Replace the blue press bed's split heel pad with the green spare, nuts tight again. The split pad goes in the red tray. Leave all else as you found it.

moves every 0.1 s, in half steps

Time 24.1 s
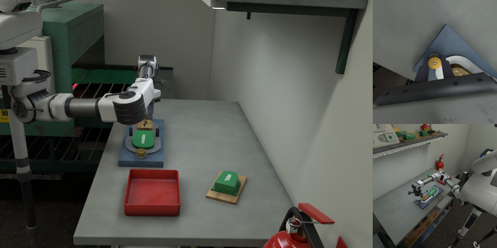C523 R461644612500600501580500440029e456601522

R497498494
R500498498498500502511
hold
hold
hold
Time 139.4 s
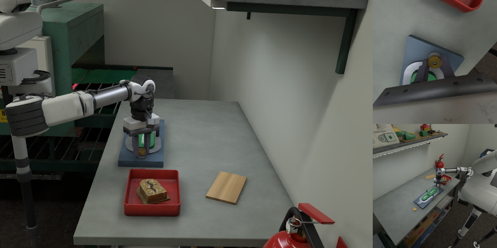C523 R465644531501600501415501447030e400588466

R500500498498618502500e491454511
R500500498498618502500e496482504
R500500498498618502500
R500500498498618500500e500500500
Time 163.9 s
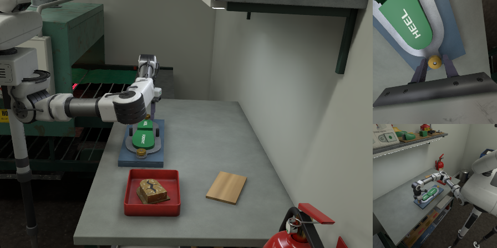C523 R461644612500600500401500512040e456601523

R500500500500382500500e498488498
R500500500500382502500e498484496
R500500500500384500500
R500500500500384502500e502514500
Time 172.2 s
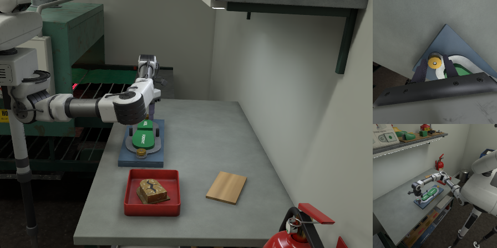C523 R461644612500600500580500440040e456601523

hold
hold
hold
hold
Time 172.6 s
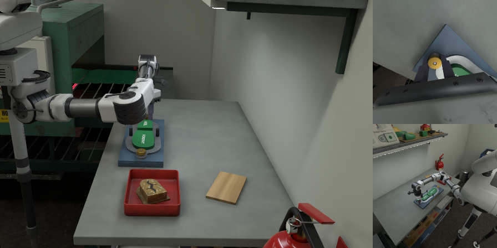C523 R461644612500600500580500440030e456601523

hold
R500500500500508500500
R500500500500546500500e498486496
R500500500500588500500
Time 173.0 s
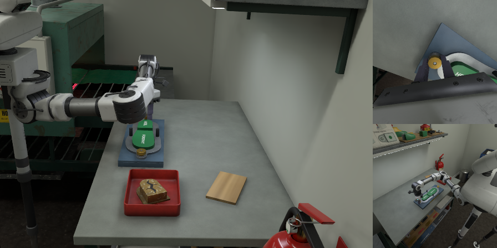C523 R461644612500600500566500425030e456600523

R500500500500612500500e496476498
R500500500500618500500
R500500500500618500500e494472499
R500500500500618498500
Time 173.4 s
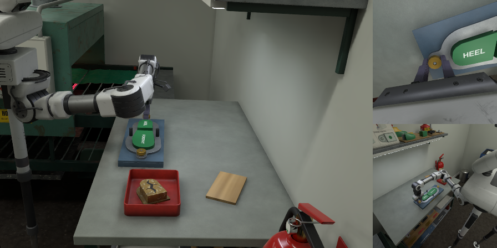C523 R461644612500600500489500401030e455595522

R500500500498618498500e492466499
R500500500498618500500
R500500500500618500500e492468499
R500500500500616500500
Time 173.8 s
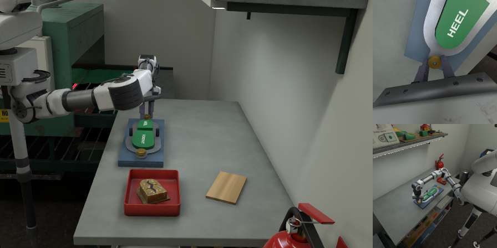C523 R461644612500600500418500442030e453589522

R500500498500616500500e490466501
R500500498498618500500
R500500498498618500500e494482501
R500500500498618500500e498494500
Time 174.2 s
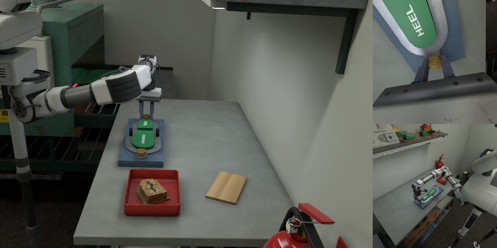C523 R461644612500600500402500521030e452584522

R500500500500618500500
R500500500500618498500e502504500
R500500498500618498500
R500500498498618500500
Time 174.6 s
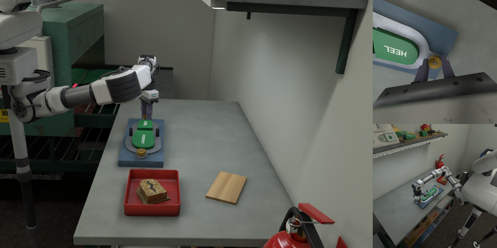C523 R461644612500600501451500587030e452584522

R500500498498616500500e502506502
R500500500498616500500
R500500500498618500500e500500500
R500500500498618500500e500498500
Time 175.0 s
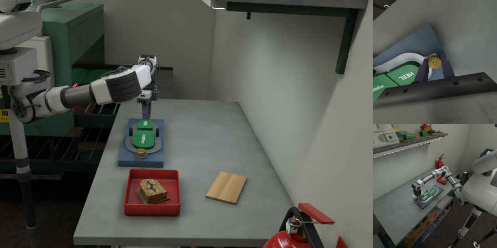C523 R461644612500600500532500595030e451583522

R500500498498618500500
R500500498498610500500
R500500500498572500500
hold
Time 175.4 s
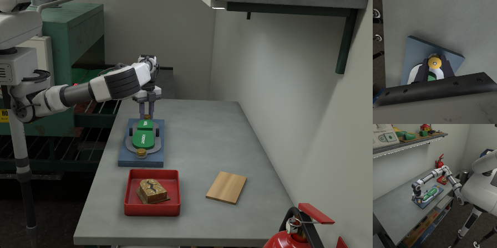C523 R461645612500600500581500558030e451581522

hold
R500500500500500500500
hold
R500500500500500500510
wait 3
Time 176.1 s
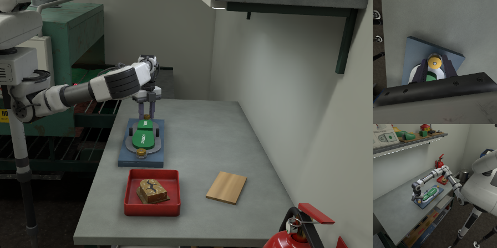C523 R461645612500600500581500558040e451581522

hold
hold
R500500500500492500500
R500500500500454500500e504512498
R500500500500412500500
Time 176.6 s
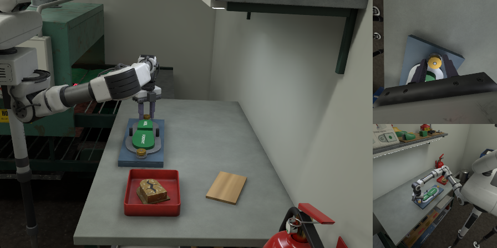C523 R461644612500600500574500568040e451582522

R500500500500388500500e510532497
R500500500500382502500
R500500500500382500500e508528499
R500500500500382500500
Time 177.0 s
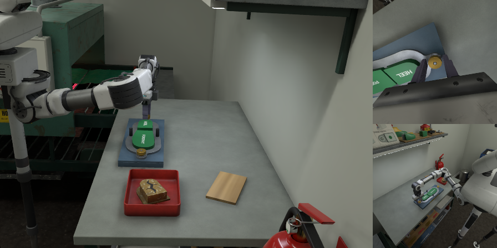C523 R461645612500600500501500600040e453589522

R500500500500382500500e508528501
R500500500500384502500
R500500500500384502500e506526501
R500500500500382500500
